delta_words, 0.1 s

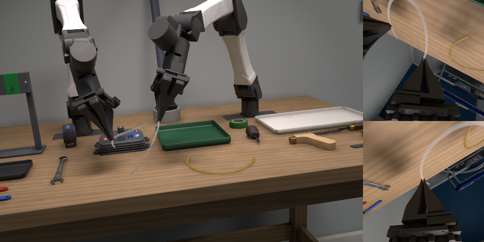R -193 258 859, 31 81 -50, 94 -34 3, 2. L -68 221 874, -24 78 -58, 92 36 12, 2. Camera 343, -2 26 97, 100 7 0

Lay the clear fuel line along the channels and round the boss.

R left 6 up 13 away 24 tipaway 1 ccw 5 tipright 4 close 2 L left 18 up 18 away 28 tipaway 1 ccw 1 tipleft 3 close 2
